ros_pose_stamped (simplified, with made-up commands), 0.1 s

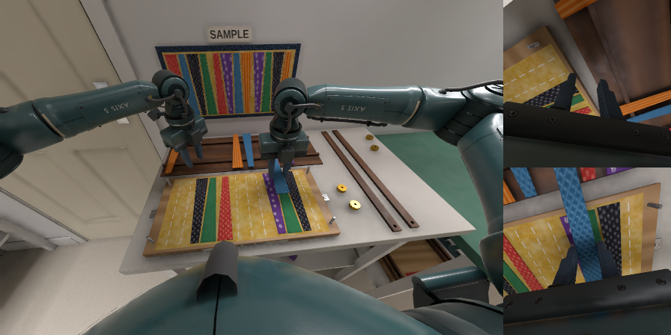R 421 -131 72, 0 0 -100, -4 -100 0, 30. L 512 108 72, 0 0 -100, 75 -66 1, 33. Base. Head -8 45. Camera 110 -11 415, 70 -10 -71, -14 -99 0
right_pose: {position: {x: 0.4211, y: -0.1307, z: 0.0719}, orientation: {x: 1.000, y: -0.018, z: 0.001, w: 0.001}}
right_gripper: {position: 0.0302}
left_pose: {position: {x: 0.5120, y: 0.1084, z: 0.0717}, orientation: {x: 0.911, y: 0.412, z: 0.001, w: 0.003}}
left_gripper: {position: 0.0332}
base: {forward: 0.0000, left: 0.0000, turn_left: 0.000}
head: {pan: -0.140, tilt: 0.784}

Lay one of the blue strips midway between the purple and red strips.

right_pose: {position: {x: 0.3827, y: -0.0879, z: 0.0719}, orientation: {x: 1.000, y: -0.018, z: -0.001, w: -0.001}}
right_gripper: {position: 0.0264}
left_pose: {position: {x: 0.5330, y: 0.1569, z: 0.0717}, orientation: {x: 0.981, y: 0.196, z: 0.000, w: 0.003}}
base: {forward: 0.0001, left: -0.0001, turn_left: 0.000}
